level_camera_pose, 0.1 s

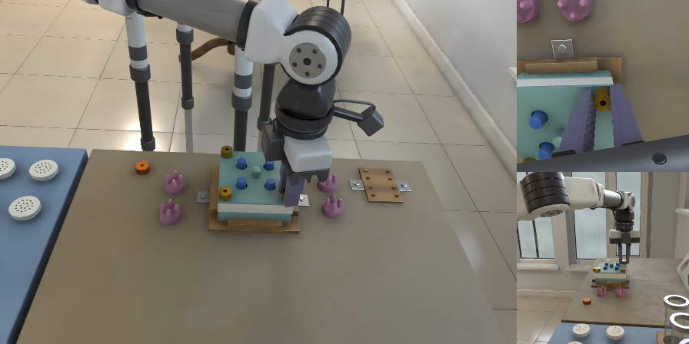R 78 420 400, 1 100 0, 22 0 -97, 16. Base. Camera 489, 6 69 72, 100 -8 0
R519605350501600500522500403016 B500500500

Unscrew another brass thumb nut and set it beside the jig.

R519605350501600501569500427011
